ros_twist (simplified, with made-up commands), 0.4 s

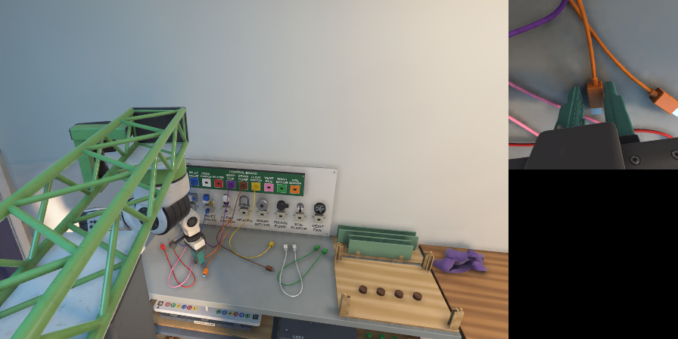R 688 -16 20, 9 -11 -99, -77 -64 0, 25. Base. Camera -387 -212 930, 91 -4 -42, -4 -100 0

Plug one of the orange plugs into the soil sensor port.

twist: {linear: {x: -0.004, y: 0.000, z: 0.050}, angular: {x: -0.03, y: -0.01, z: -0.07}}
gripper: {position: 0.030}
cmd_vel: {linear: {x: 0.000, y: 0.000}, angular: {z: 0.000}}
